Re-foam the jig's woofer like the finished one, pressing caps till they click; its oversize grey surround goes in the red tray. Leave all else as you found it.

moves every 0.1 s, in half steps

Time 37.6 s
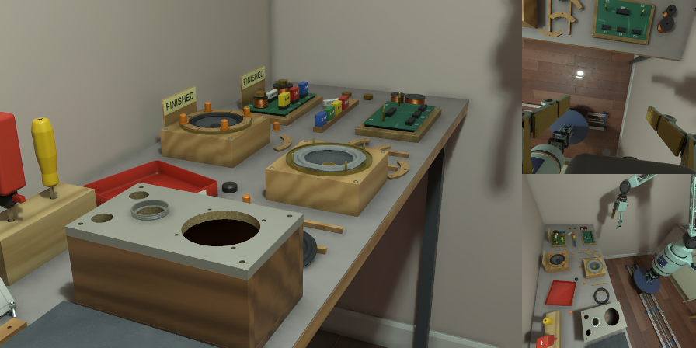C522 R640563578500600500545500590176e689408497

hold
R492500497
R480498490500500503460
R460496477502498504460
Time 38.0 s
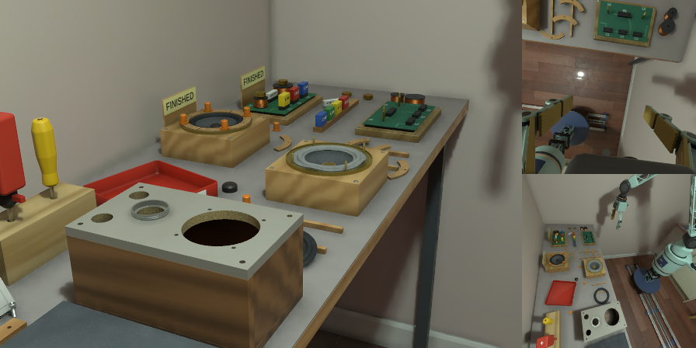C522 R637562576499600500545500590160e688408496

R438492466502498507460
R419488458504498508460
R408486453504498511460
R403486449503496512460
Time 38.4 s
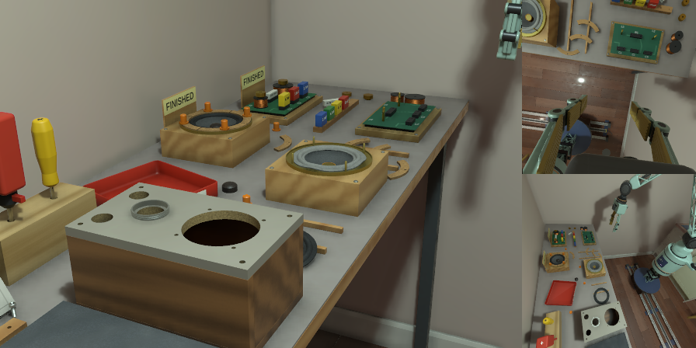C522 R619560567493600503543500590102e683406489

R403488449503496512460
R402488451503498512460
R403486449503498512471
R405488450503496512500
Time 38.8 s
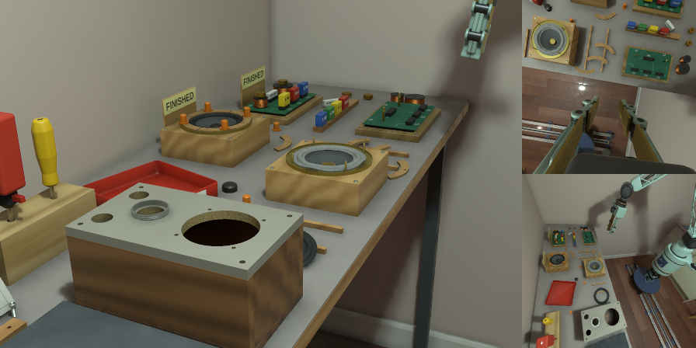C522 R597557556486599506541500591052e675405482

R405488450503496512500
R402488451504498515500
R403490449504496515500
R403490449503496512500
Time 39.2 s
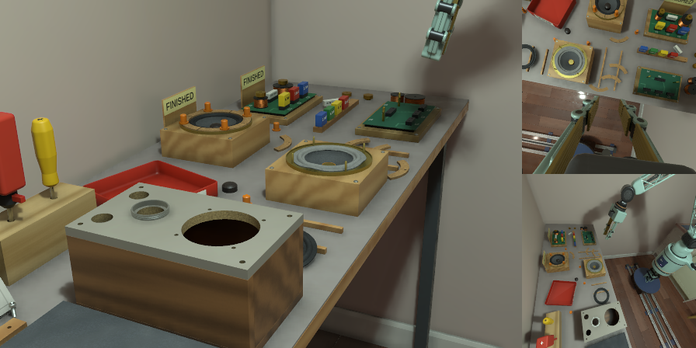C522 R576555545478597509539500592052e668405475

R403492449503498512500
R402494451503498512500
R403496449504496515500
R409504454505496514500
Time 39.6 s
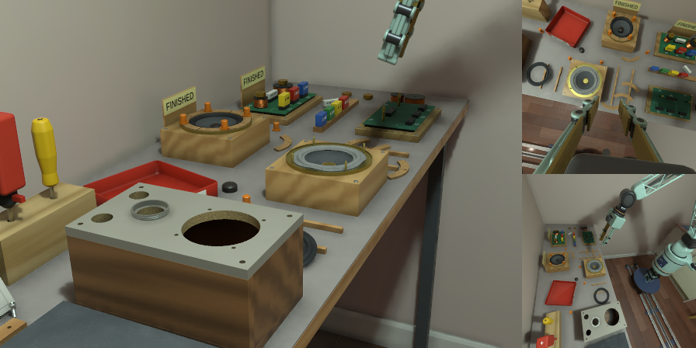C522 R555554534471595512537499593052e660407468

R423510459503496512500
R443512472
R466514485500498507500
R488510493
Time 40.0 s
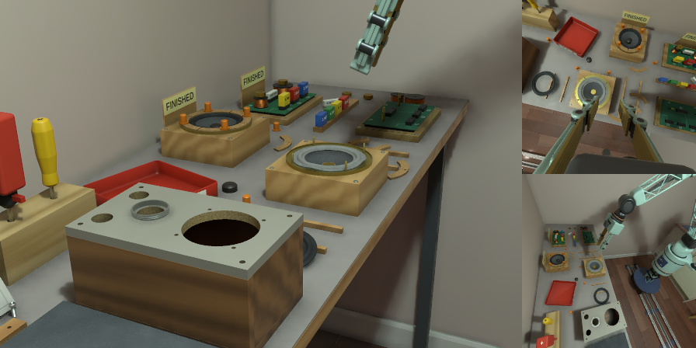C522 R544556529467594513536500593052e654410466

R497504498
R499500502500500503500
hold
hold
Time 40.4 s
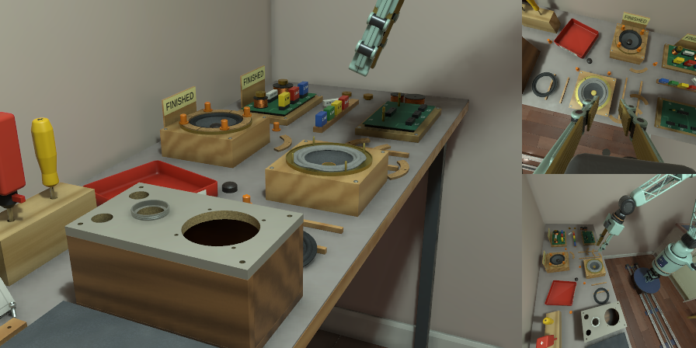C522 R544557529466593513536500593052e654410466

R495504496
R487510490
R473528482500498500500
R459544474502498501500
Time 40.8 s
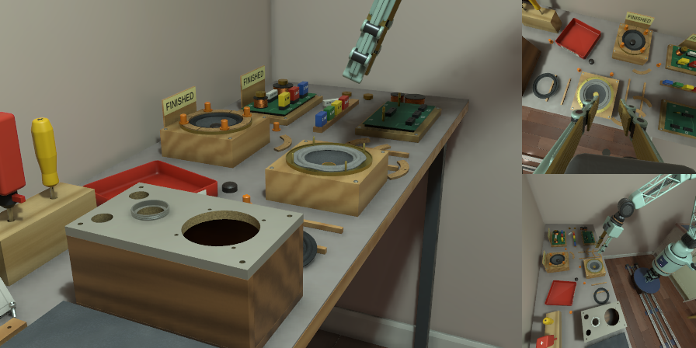C522 R540561526466593513535500594052e651411466

R449560469500498503500
R447570467500496503500
R452574471500496503500
R459570474502498504500
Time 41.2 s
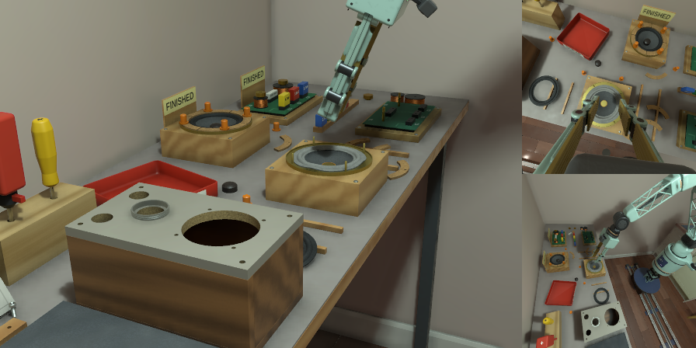C522 R529576520465593512533500594052e640421466

R475552483502498504500
R487534490
R494518498
hold
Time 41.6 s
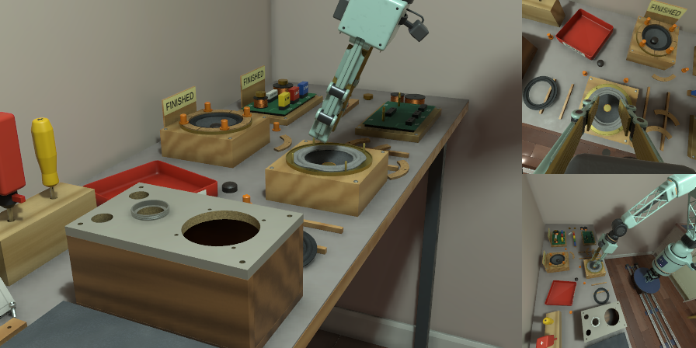C522 R526583518464592513532500595052e635426466

hold
hold
R500508500
R501518498
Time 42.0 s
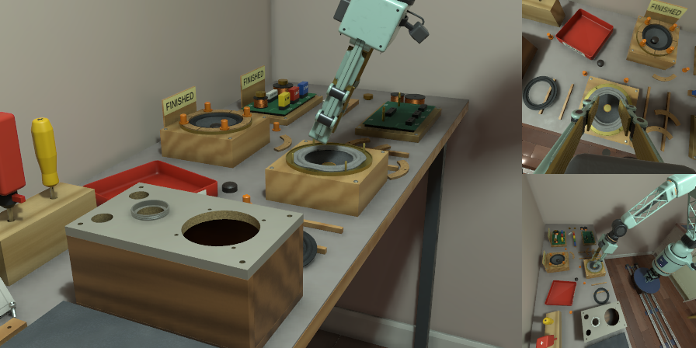C522 R526584518464592513533500595052e634426466

R501530498
R503536500
R503536500
R500530500
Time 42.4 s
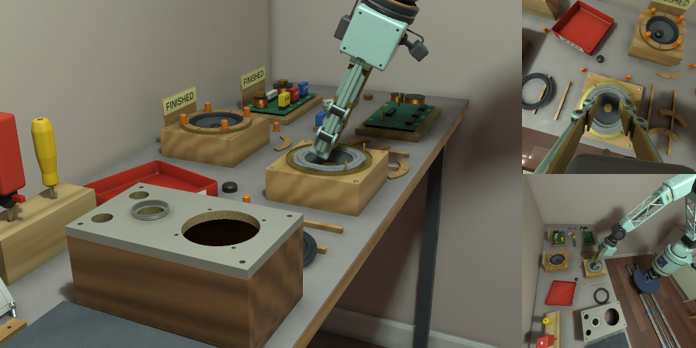C522 R527591518464592513532500595052e632429468

R500522500
R500514500498500499512
hold
hold
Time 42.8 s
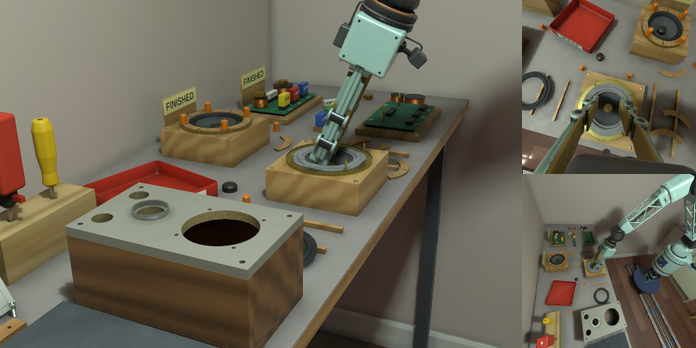C522 R527593518464593512533500595060e630431468

hold
hold
hold
R500494500
R500488500
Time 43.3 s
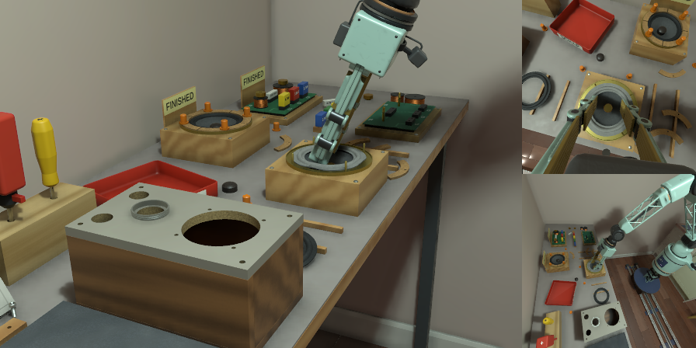C522 R527593518464593512533500595063e631431468

R500478500
R500472500
R498466499
R493462500
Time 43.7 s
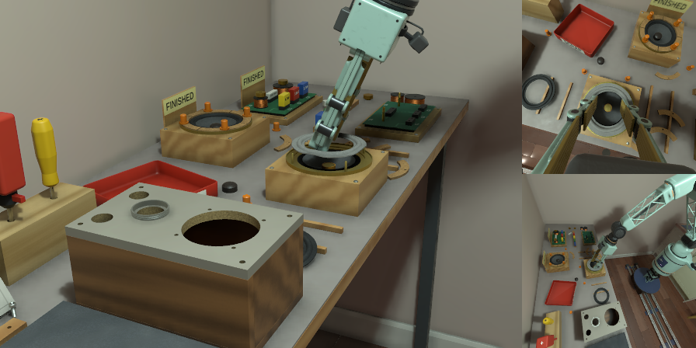C522 R526586517464592512532500595063e633428467

R474464498500500500500
R451470495
R426484492502500501500
R407492490
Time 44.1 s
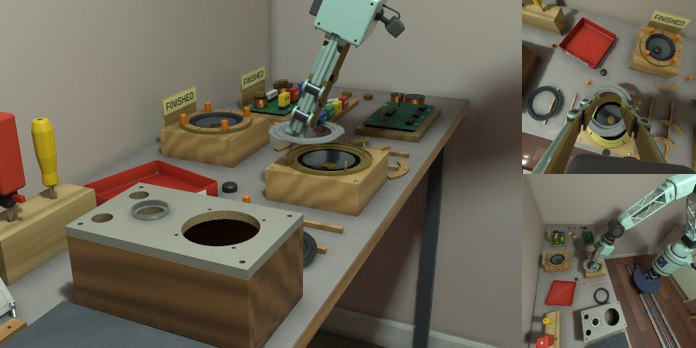C522 R514580516464592512532500595063e630430465

R396500489502500504500
R394508490
R394512488501498506500
R394514488
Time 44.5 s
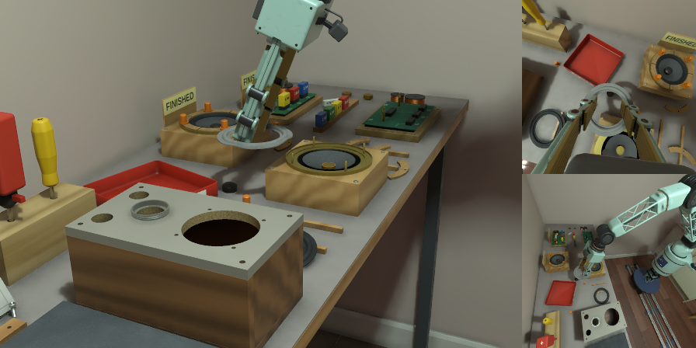C522 R491582514464593512532500595063e618444463

R393516489501500508500
R393520489
R393522489
R396524489504500508500
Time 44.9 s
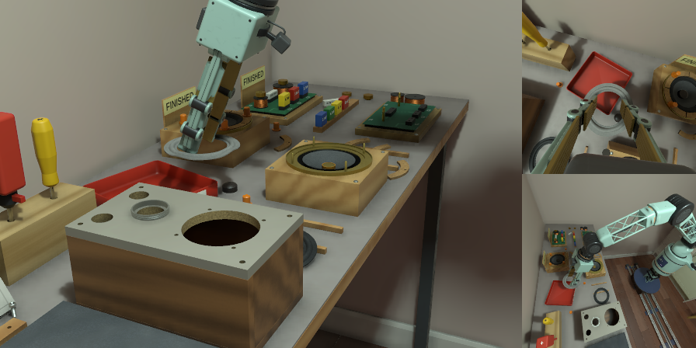C522 R468586512463592512532500595063e605464462

R398528488
R407530490503500510500
R419538494
R435538493
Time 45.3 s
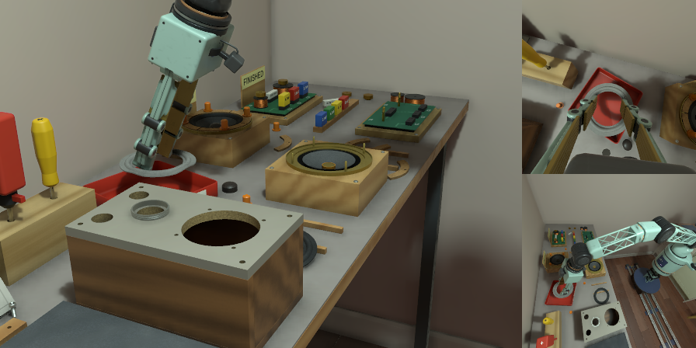C522 R451592510462592513532500595063e594491461

R455534496
R476526499
R489510502
hold
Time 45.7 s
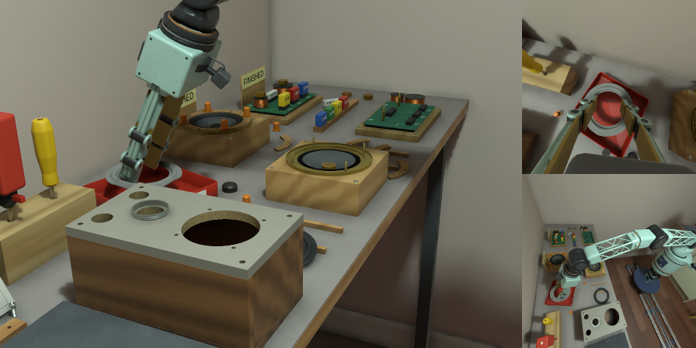C522 R446596509460591513532500595063e590503461

R499502502
hold
hold
hold
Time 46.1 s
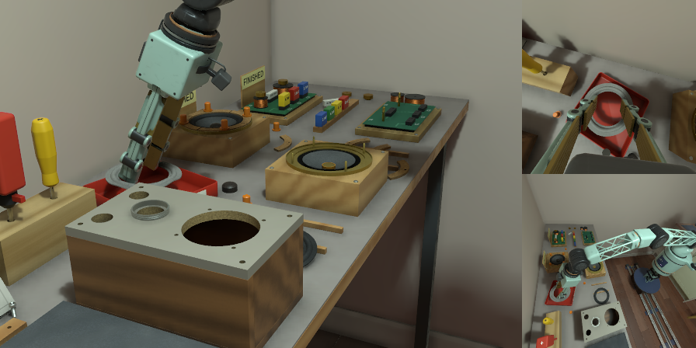C522 R446597510459590513532500595063e591502461

hold
R504504501
R509512502500500497500
R513522502498500496500
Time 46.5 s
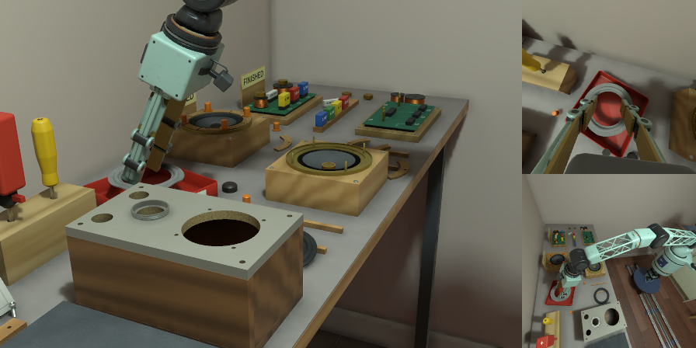C522 R447598510460591513532500595063e591501461

R513534502498500496500
R510538503500500497500
R503536500
R500526500
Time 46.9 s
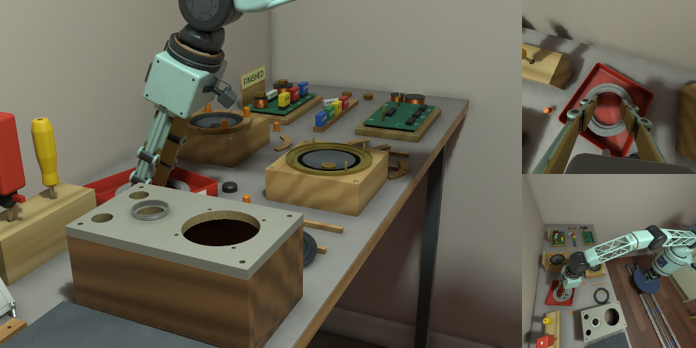C522 R449606510462592513532500595063e590504462

R500510500
R500502500
hold
R500500500500500500490
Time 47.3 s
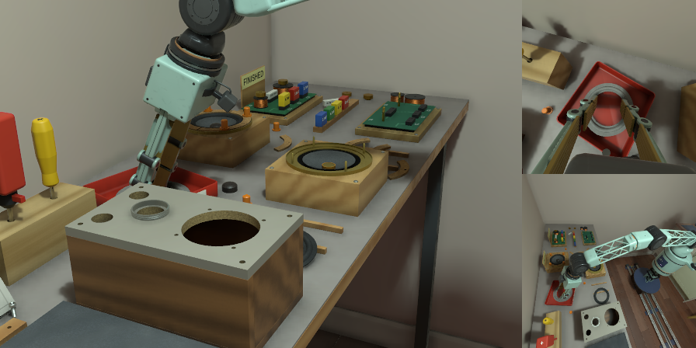C522 R449607510462592513532500595063e590505462

R500500500500500500490
R500500500500500500490
R500502500500500500494
hold
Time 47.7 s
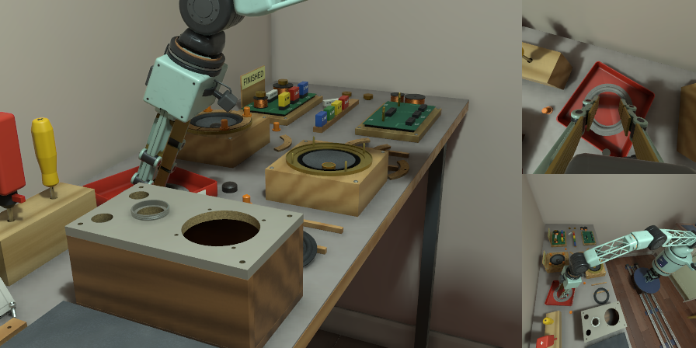C522 R449607510462591513532500595050e590505462

hold
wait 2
R500494500
R500486500501498498500
R504470495502494497500
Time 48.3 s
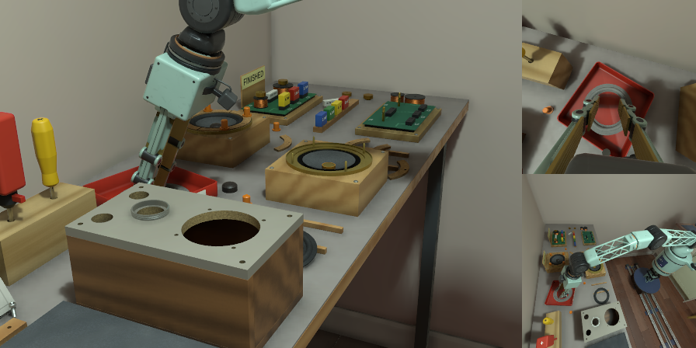C522 R449605510462592513532500595050e590504462

R508462489504490495496
R520460480506482492500
R531466473508476486500
R538472463509472484500
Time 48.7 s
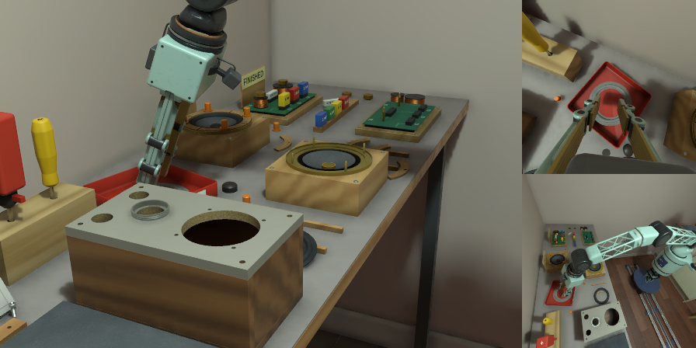C522 R453598506465593513519494598046e592495459

R543478457509470484500
R547486455509468484500
R547488455509468482500
R547492455507468480500
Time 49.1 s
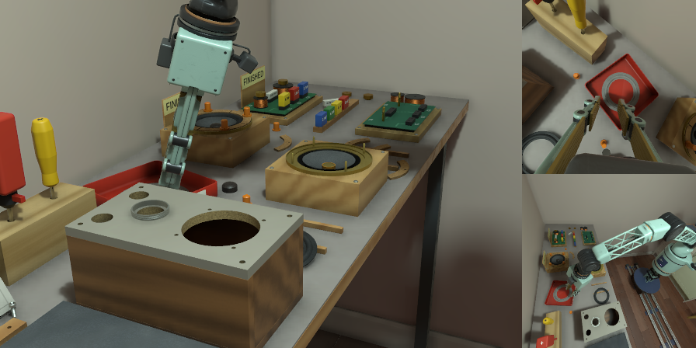C522 R462594497472595512494485599046e595480454

R545494457506468482500
R544496455506468482500
R545498454506468482500
R545498454503468482500
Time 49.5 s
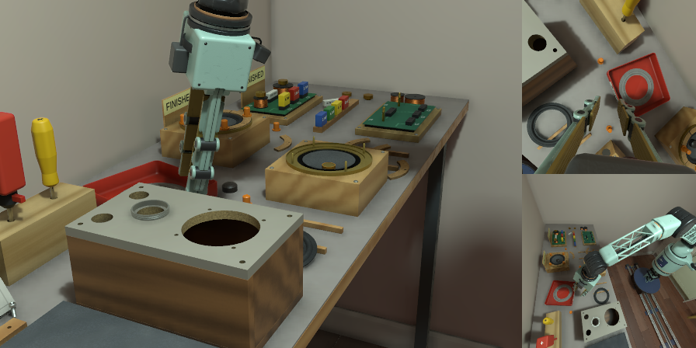C522 R472593487480597512468482593046e597471448

R547498455503468482500
R547500455503468482500
R545504454503468482500
R544502455502468481500
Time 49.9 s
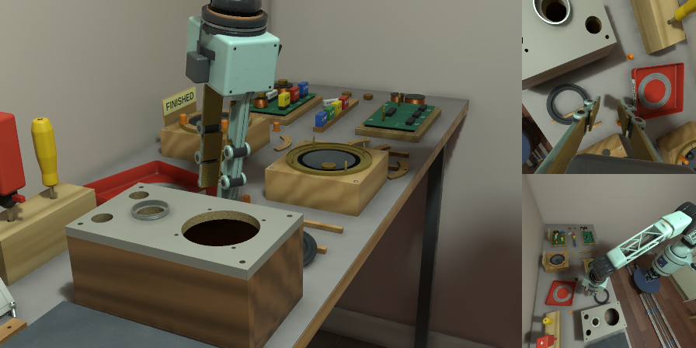C522 R482593477487599511445483582046e599464443

R547504455500468483500
R545506454500468483500
R545506454500468483500
R543514457499468482500
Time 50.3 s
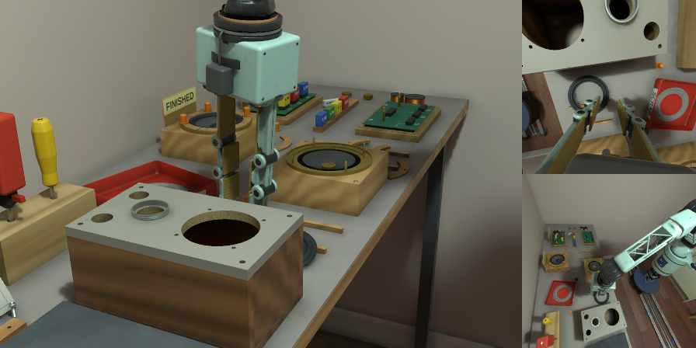C522 R492594467495599511425490565046e600459437

R543518460498468483500
R535522467498472486500
R526522472498478489500
R516522485499488492500
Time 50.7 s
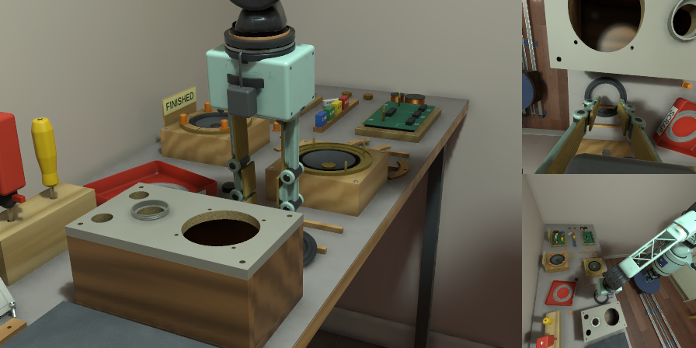C522 R500598459503599510412497547046e600458433

R506516495498494496500
R503508500
R500502500498500499500
R500500500
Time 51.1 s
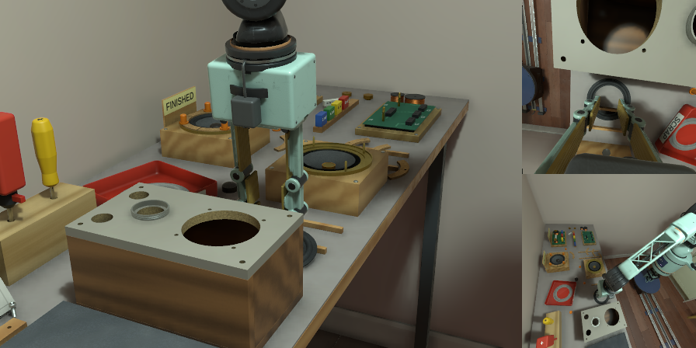C522 R501600458504599509411499545046e599459433

hold
hold
hold
R502506501
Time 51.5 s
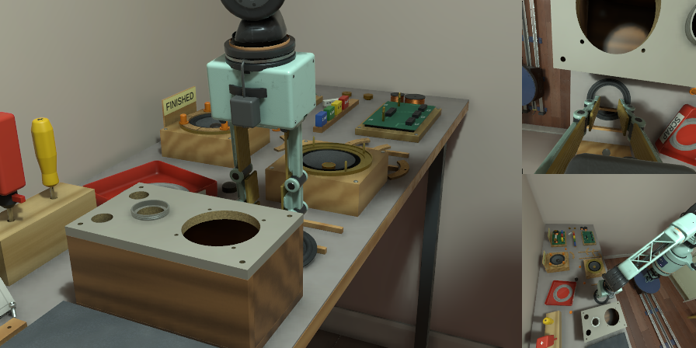C522 R501600458504599509411500545046e599459433

R502512501
R502520504498500499500
R502526504
R502528504
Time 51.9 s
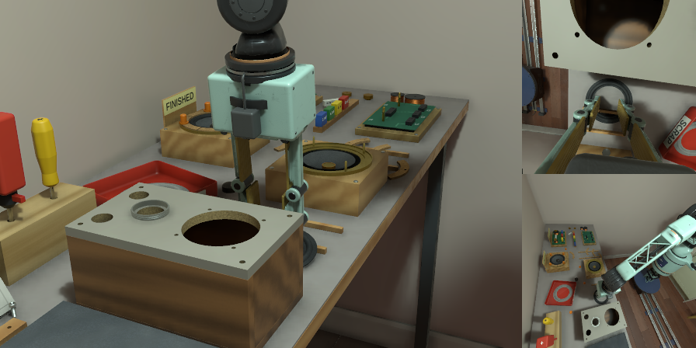C522 R501605459505600509411501545046e598462434

R503524502
R500514503
R499508502499500502513
hold
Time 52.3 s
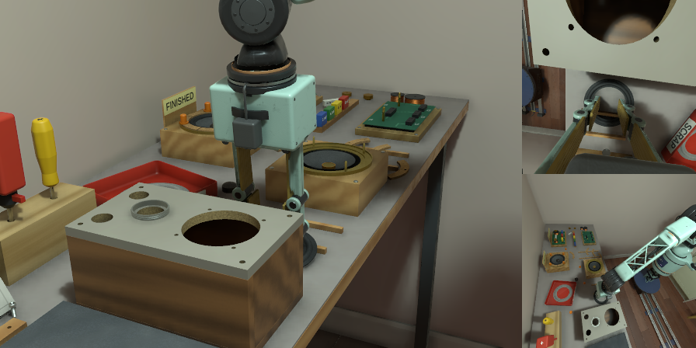C522 R501608460504600508411500545049e597464435

R500502500500500500500
hold
hold
hold
R500494500
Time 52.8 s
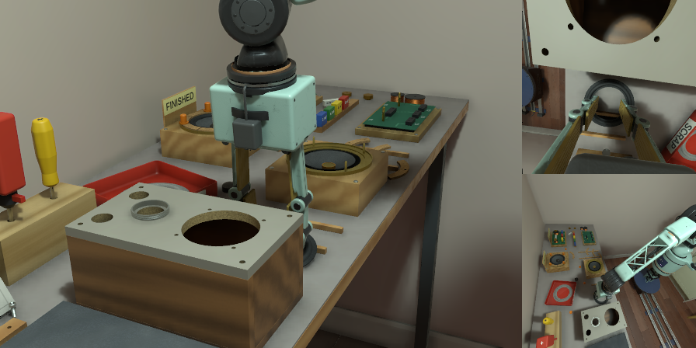C522 R501608460505600508411500545058e597464435

R502486501
R504472508
R508458519
R517446540497500500500
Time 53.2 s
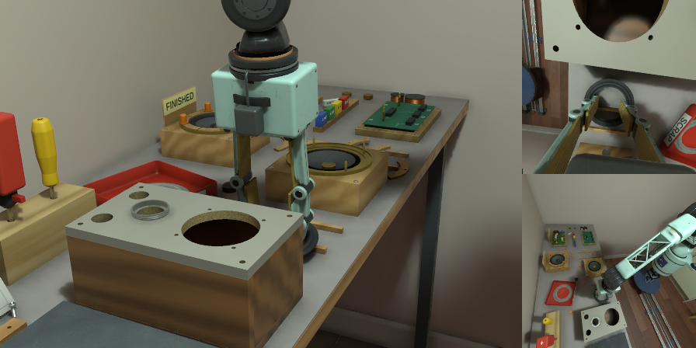C522 R502603461504600508411500545058e599460436

R527442561496500502500
R534450578494500501500
R538456586494500501500
R540464593
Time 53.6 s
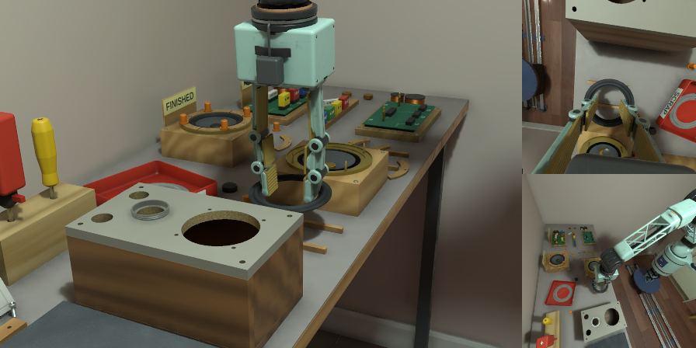C522 R509592477503600505410500545058e607450446

R543468593497500500500
R542472594496500502500
R542476597
R542484597497502500500
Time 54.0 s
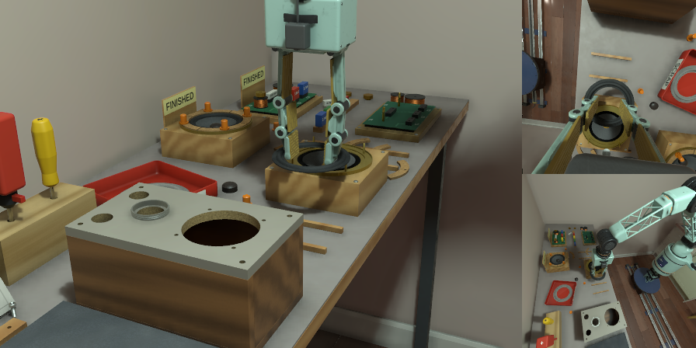C522 R519585498501600502410500544058e615445458

R540494590496502499500
R534504578
R525514559500500500500
R516518532
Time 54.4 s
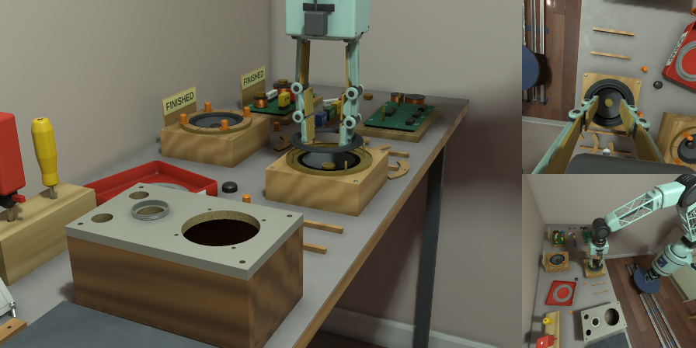C522 R526586515500600499411501545058e619445470

R508516516
hold
R500504500
R501500498500500500500
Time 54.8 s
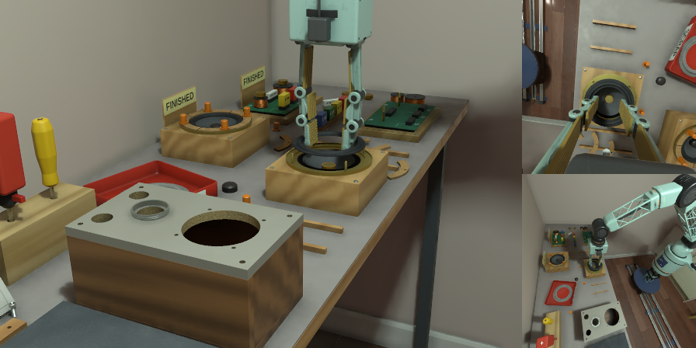C522 R527588517501600500411501545058e619446471

hold
hold
hold
hold
R499504502
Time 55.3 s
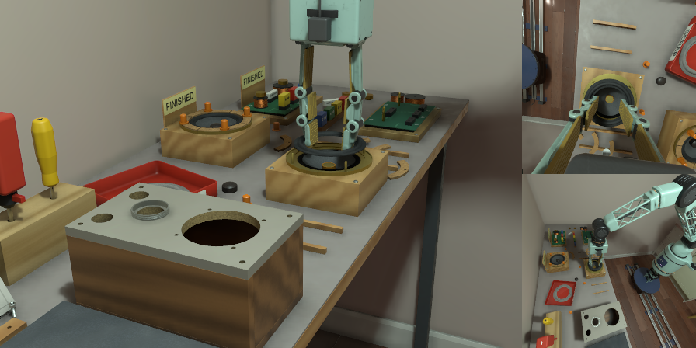C522 R527588517501600500411501545058e619446471

R499510502502500501500
R499518502502500504500
R499522502504500505500
R499524502502500504500
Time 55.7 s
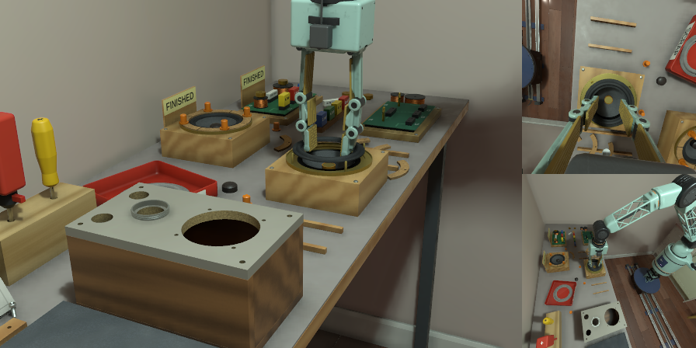C522 R527591517498600501411498545058e619447471

R498522499500500503500
R500514500
R500506500
R500504500
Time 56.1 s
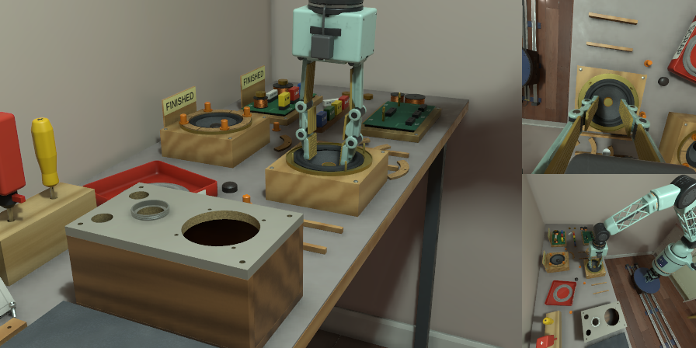C522 R527595517497600501411497545058e619448471

R500504500500500497500
R501502498498500496500
R501502498498500496500
hold
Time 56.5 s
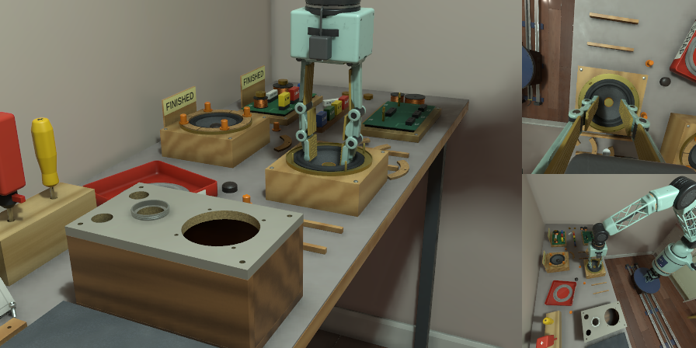C522 R527595517500600500411499545058e618449472

hold
hold
R499502502498500499490
R499502502498500499490
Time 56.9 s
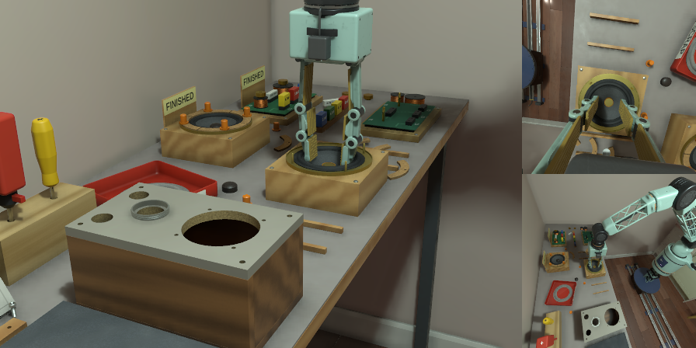C522 R527595517500600500411500545058e617450472

R500500500500500500490
R501502498500500500490
R500502500
hold
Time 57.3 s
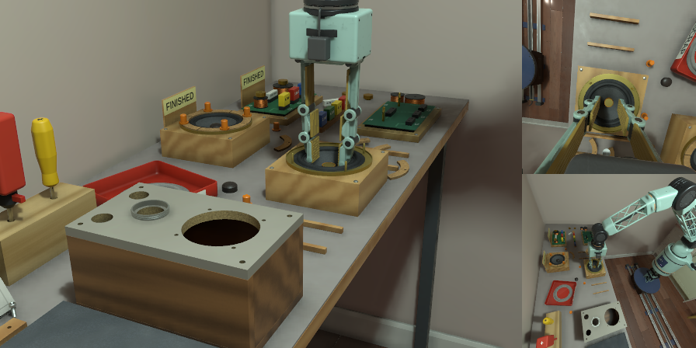C522 R527595517500600499411501545046e617450472

hold
hold
hold
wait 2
R500492500
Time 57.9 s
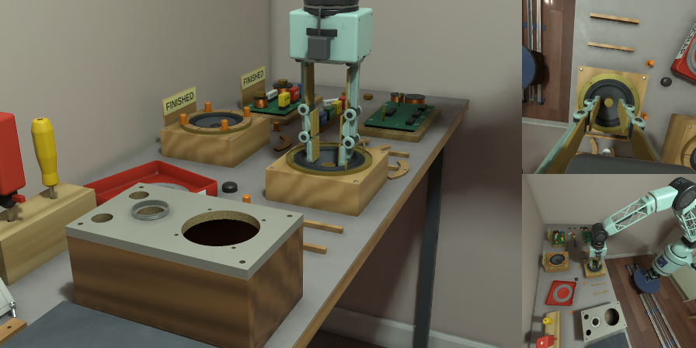C522 R527595517500600499411501545046e617450472

R500484503
R507472510
R515466524500500500482
R527466543
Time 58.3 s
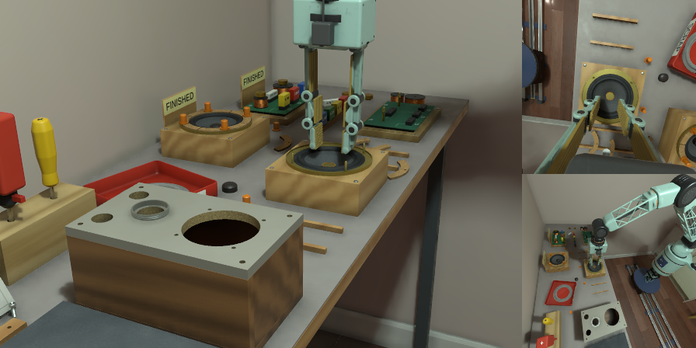C522 R529589521500600500411500545045e620447473

R540474563
R550488576500500500500
R552498580
R554506581501502498500
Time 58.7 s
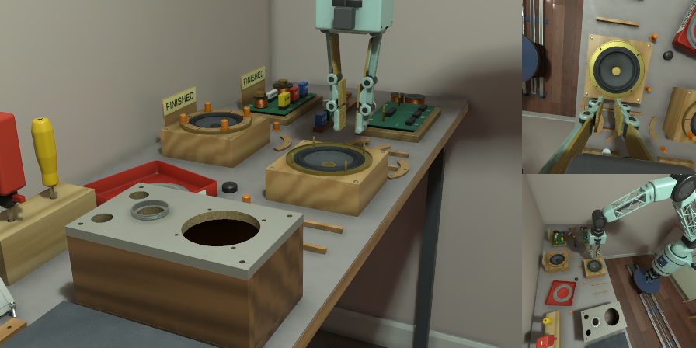C522 R540587537500600500411500545028e627444481

R553514583
R551524579
R548534572
R539542557
